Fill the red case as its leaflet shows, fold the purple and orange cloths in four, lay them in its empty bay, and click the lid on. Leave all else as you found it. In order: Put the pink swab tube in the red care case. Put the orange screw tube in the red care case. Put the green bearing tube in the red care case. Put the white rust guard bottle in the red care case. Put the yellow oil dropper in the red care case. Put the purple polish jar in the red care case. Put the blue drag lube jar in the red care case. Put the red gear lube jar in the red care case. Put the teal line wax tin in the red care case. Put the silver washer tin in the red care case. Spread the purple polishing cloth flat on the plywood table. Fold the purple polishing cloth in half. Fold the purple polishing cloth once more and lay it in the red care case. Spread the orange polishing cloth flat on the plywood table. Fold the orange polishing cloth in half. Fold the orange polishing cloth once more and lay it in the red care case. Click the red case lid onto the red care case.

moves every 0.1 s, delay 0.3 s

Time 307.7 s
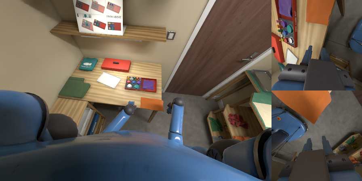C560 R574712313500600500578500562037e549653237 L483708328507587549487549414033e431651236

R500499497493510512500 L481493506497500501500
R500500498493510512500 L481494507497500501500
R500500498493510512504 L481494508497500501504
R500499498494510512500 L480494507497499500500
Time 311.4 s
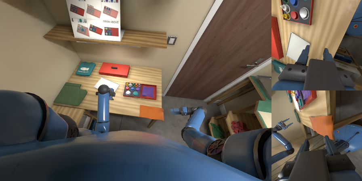C560 R575709310413547512546588493056e572647255 L439694343503597525486526404050e441653249

hold
hold
hold
L500500500
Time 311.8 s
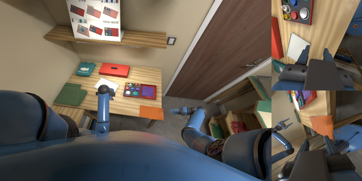C559 R576708311413547512546588493056e572647257 L439694344503597526486526404050e441653251

hold
hold
R500501499 L500501499
R500508500e500508500 L500508500e500508500
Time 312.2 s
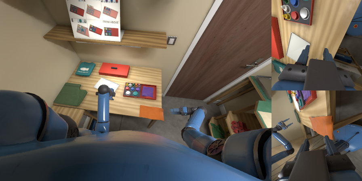C560 R575709310413547512546588493056e572647255 L439694343503597526486526404050e441653250

R500516501e500517500 L500516501e500517500
R500522500e500521500 L500522501e500521500
R500526500e502520502 L500525500e500521499
R500524500e502520502 L500525499e500521499
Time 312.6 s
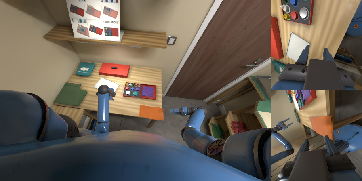C559 R576709311413547512546588493056e573648256 L439694344503597526486526404050e441654250

R500521500e500521500 L500521500e500521500
R500518499e498522499 L500517500e500521501
R500512499e496521497 L500511500e500519501
R500504500
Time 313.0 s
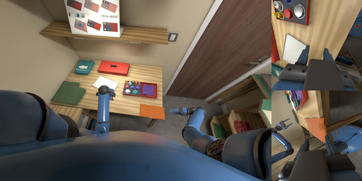C560 R576710311412547512546588493056e573647256 L439696343503597526486526404050e441654250

L500500500
hold
hold
hold
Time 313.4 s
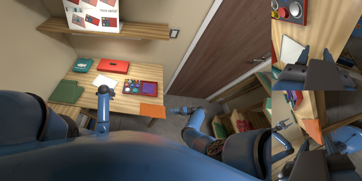C560 R576708310413547512546588493056e572647256 L439693343503597526486526404050e441653250

R498502500
R495504501
R492506501
R490508501
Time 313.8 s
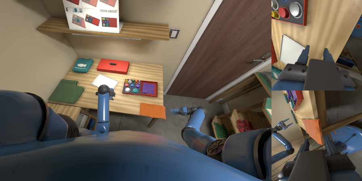C559 R575709311413547512546588493056e572647256 L439694343503597526486526404050e441653250

R488511501
R486512501
R484512501
R483511501
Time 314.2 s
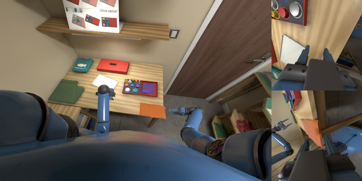C559 R571712311412547512546588493056e571647256 L439694343503597526486526404050e441653250

R482508502
R482504503
R485498502501500500500
R489491501
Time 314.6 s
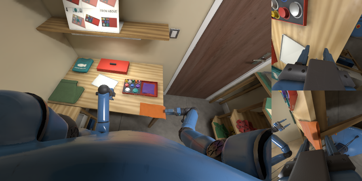C560 R564717312412547512546588493056e568648255 L439694343503597526486526404050e441653250

R495488500
R499488500
R500490500 L500500500
R500493500
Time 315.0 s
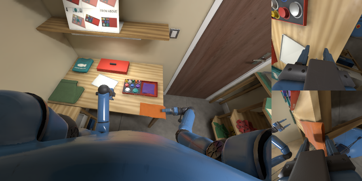C559 R559714313413547512547588494056e563650252 L439694343503597526486526404050e441653250

R500496500
hold
hold
R500500500500500500460
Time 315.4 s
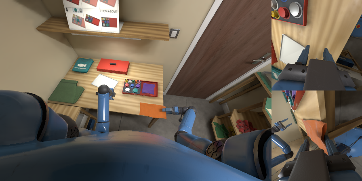C559 R559711313413547513546588494056e562650251 L439694343503597526486526404050e441653250

R500500500500500500460
R500500500500500500460
hold
R500500500500500500460
R500500500500500500463
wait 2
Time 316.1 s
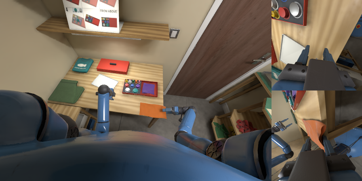C559 R559711313412547513546588494029e562650251 L439694343503597526486526404050e441653250

hold
hold
hold
hold
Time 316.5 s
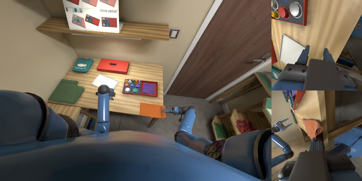C559 R559711313412547513546588494003e562650251 L439694343503597526486526404050e441653250

hold
R503498500500500498500
R507497499499500496500
R510495499499500494500
R514493499499500493500
R518492499499500491500
R520491498498500489500
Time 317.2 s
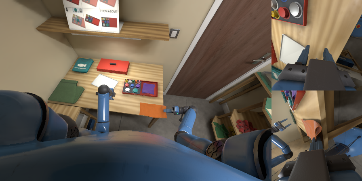C560 R561710313414550512550586493003e562650250 L439694343503597526486526404050e441653250

R520491498498500488500
R521490498498500487500
R522490498498500487500
R522490498498500487500
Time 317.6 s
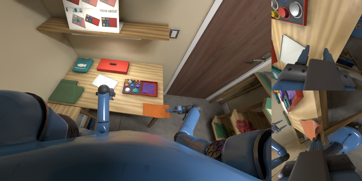C559 R569707312423563511562578491003e561651248 L439694343503597526486526404050e441653250

R522490498498500487500
R521490498498499488500
R518491498499499489500
R515492499499500491500
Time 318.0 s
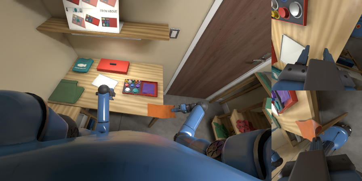C559 R578702311437577509576564489003e561651248 L439694343503597526486526404050e441653250

R511494499499500493500
R507496499499500495500
R500497500499500496500
R494496501499500495500
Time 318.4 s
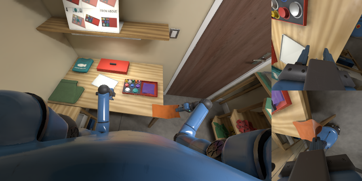C559 R586699310449586507585552488003e561651248 L439694343503597526486526404050e441653250

R488494501500500493500
R483493502499500492500
R480492503498500490500
R478491503498500488500
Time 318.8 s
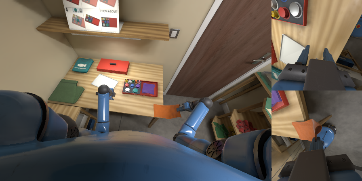C560 R585697311456590506589544487003e558651246 L439694343503597526486526404050e441653250

R478493503499500487500
R479495503499500487500
R480497502498500487500
R481499502498500487500
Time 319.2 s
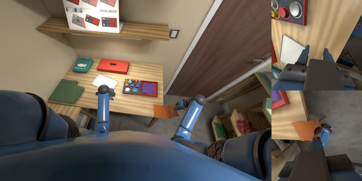C559 R577693312472596504595529486003e552652242 L439694343503597526486526404050e441653250

R482501502498500487500
R483501502498500487500
R483502502499500487500
R483503503499500487500
